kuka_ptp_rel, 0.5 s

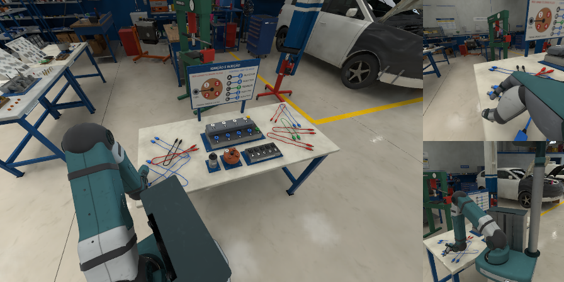R joints 102 49 131 -58 58, -8 -512 867, 40 -60 -70, -81 -59 4, 15, tips 15 26 125, 15 67 126, 6 44 74. Torso joints 673. Base. Head -124 47. Camera -105 106 1625, -38 -57 -73, -83 56 0

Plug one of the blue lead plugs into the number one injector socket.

PTP_REL {A1 4.81, A2 6.20, A3 -5.89, A4 -2.69, A5 6.67}
